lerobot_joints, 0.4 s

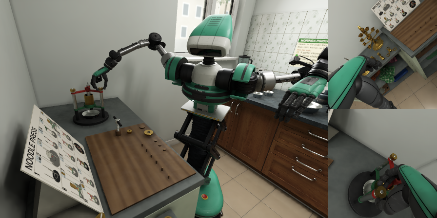R joints 37 133 -43 114 98 -39 40, 388 -561 231, 0 0 -100, 84 -54 0, 29, tips 13 25 124, 25 67 125, 6 70 125, -10 40 57, -22 41 51. L joints 79 123 -48 121 128 -72 -25, 322 412 321, 1 0 -100, -87 50 -1, 96, tips 15 12 123, 21 -106 124, 4 -106 125, -13 -107 122, -28 -104 102. Torso joints 231. Base. Camera 1003 339 539, -77 -51 -39, -57 82 5
{"right_j1.pos": 36.6, "right_j2.pos": 132.5, "right_j3.pos": -43.4, "right_j4.pos": 113.8, "right_j5.pos": 98.0, "right_j6.pos": -38.8, "right_j7.pos": 39.7, "right_grip.pos": 30, "right_thumb_x.pos": 12.7, "right_thumb_y.pos": 24.9, "right_thumb_z.pos": 124.0, "right_index_x.pos": 24.5, "right_index_y.pos": 67.2, "right_index_z.pos": 125.1, "right_middle_x.pos": 6.2, "right_middle_y.pos": 69.8, "right_middle_z.pos": 124.8, "right_ring_x.pos": -9.7, "right_ring_y.pos": 40.4, "right_ring_z.pos": 57.3, "right_little_x.pos": -21.9, "right_little_y.pos": 41.4, "right_little_z.pos": 51.1, "left_j1.pos": 79.3, "left_j2.pos": 122.7, "left_j3.pos": -47.8, "left_j4.pos": 120.9, "left_j5.pos": 128.1, "left_j6.pos": -72.3, "left_j7.pos": -24.7, "left_grip.pos": 100, "left_thumb_x.pos": 15.1, "left_thumb_y.pos": 12.0, "left_thumb_z.pos": 123.1, "left_index_x.pos": 21.1, "left_index_y.pos": -105.7, "left_index_z.pos": 124.2, "left_middle_x.pos": 4.0, "left_middle_y.pos": -106.2, "left_middle_z.pos": 125.3, "left_ring_x.pos": -12.5, "left_ring_y.pos": -106.9, "left_ring_z.pos": 121.5, "left_little_x.pos": -28.1, "left_little_y.pos": -104.4, "left_little_z.pos": 102.2, "t1.pos": 230.6, "forward.pos": 0.0, "left.pos": 0.0, "turn_left.pos": 0.0}

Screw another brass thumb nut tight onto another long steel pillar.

{"right_j1.pos": 58.8, "right_j2.pos": 118.1, "right_j3.pos": -54.0, "right_j4.pos": 100.4, "right_j5.pos": 120.9, "right_j6.pos": -52.5, "right_j7.pos": -23.4, "right_grip.pos": 33, "right_thumb_x.pos": 13.7, "right_thumb_y.pos": 22.8, "right_thumb_z.pos": 124.0, "right_index_x.pos": 23.5, "right_index_y.pos": 69.4, "right_index_z.pos": 125.1, "right_middle_x.pos": 6.2, "right_middle_y.pos": 70.1, "right_middle_z.pos": 124.8, "right_ring_x.pos": -9.7, "right_ring_y.pos": 40.3, "right_ring_z.pos": 62.2, "right_little_x.pos": -21.0, "right_little_y.pos": 39.8, "right_little_z.pos": 58.3, "left_j1.pos": 79.2, "left_j2.pos": 122.5, "left_j3.pos": -47.8, "left_j4.pos": 120.8, "left_j5.pos": 128.0, "left_j6.pos": -72.2, "left_j7.pos": -24.8, "left_grip.pos": 100, "left_thumb_x.pos": 15.1, "left_thumb_y.pos": 12.0, "left_thumb_z.pos": 123.1, "left_index_x.pos": 21.1, "left_index_y.pos": -105.7, "left_index_z.pos": 124.2, "left_middle_x.pos": 3.9, "left_middle_y.pos": -106.2, "left_middle_z.pos": 125.3, "left_ring_x.pos": -12.6, "left_ring_y.pos": -106.9, "left_ring_z.pos": 121.5, "left_little_x.pos": -28.2, "left_little_y.pos": -104.4, "left_little_z.pos": 102.2, "t1.pos": 230.6, "forward.pos": 0.0, "left.pos": 0.0, "turn_left.pos": 0.0}
